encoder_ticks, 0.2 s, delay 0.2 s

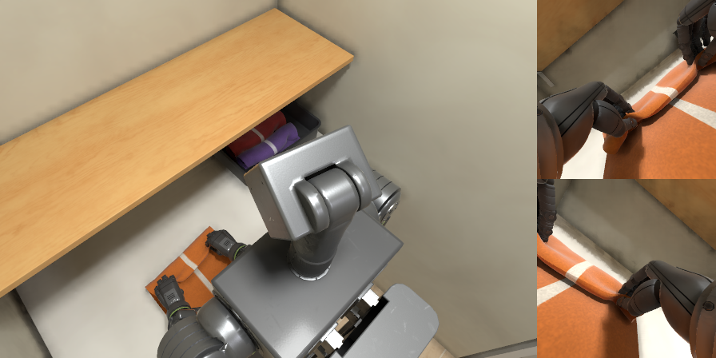R joints -3 18 -58 99 -63 -48 88, 390 4 31, 51 15 -84, 85 8 53, 3, tips 13 31 104, 17 46 106, 2 47 106, -11 47 103, -25 49 93. L joints -31 15 -12 109 -36 -7 49, 373 160 32, 52 -16 -84, -84 9 -54, 4, tips 14 -30 104, 19 -46 106, 3 -47 106, -12 -49 103, -25 -49 93. Torso joints 840. Base. Camera -37 185 1078, 39 -40 -83, -69 -73 3
2011,2255,1388,3169,1333,1501,3050,3,13,31,104,17,46,106,2,47,106,-11,47,103,-25,49,93,1690,2218,1912,3287,1640,1965,2604,4,14,-30,104,19,-46,106,3,-47,106,-12,-49,103,-25,-49,93,840,0,0,2048

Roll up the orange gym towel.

2069,2261,1402,3258,1735,1378,2759,37,13,15,105,17,65,105,3,64,105,-10,64,102,-23,65,92,1821,2448,1727,3387,1924,1600,2578,37,12,-15,105,18,-64,105,3,-64,105,-10,-64,102,-24,-64,92,840,0,0,2048
